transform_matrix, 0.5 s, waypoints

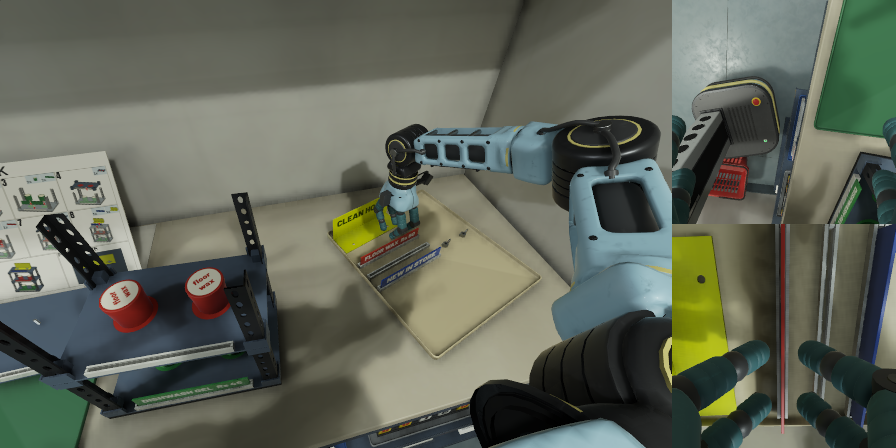R 503 -447 954, -2 0 -100, -100 -3 2, 16, tips 19 -16 131, 19 16 131, -19 16 131, -19 -16 131. L 332 404 1105, -2 -8 -100, 99 -17 0, 112, tips 19 67 131, 19 -66 131, -19 -66 131, -19 66 131. Base. Head -32 44. Camera 123 -44 1486, 61 -38 -70, -53 -85 0
right matrix: 0.028 -0.999 -0.015 0.503 -1.000 -0.028 0.004 -0.447 -0.005 0.015 -1.000 0.954; gripper: 0.016; thumb: 0.019 -0.016 0.131; index: 0.019 0.016 0.131; middle: -0.019 0.016 0.131; ring: -0.019 -0.016 0.131
left matrix: 0.167 0.986 -0.016 0.332 0.983 -0.167 -0.081 0.404 -0.082 -0.002 -0.997 1.105; gripper: 0.112; thumb: 0.019 0.067 0.131; index: 0.019 -0.066 0.131; middle: -0.019 -0.066 0.131; ring: -0.019 0.066 0.131
base: 0.000 0.000 0.000
head: -0.557 0.770

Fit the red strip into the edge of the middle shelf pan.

right matrix: 0.018 -1.000 0.003 0.504 -1.000 -0.018 0.001 -0.449 -0.001 -0.003 -1.000 0.896
left matrix: 0.166 0.986 -0.016 0.331 0.982 -0.167 -0.083 0.404 -0.084 -0.002 -0.996 1.105; middle: -0.019 -0.067 0.131
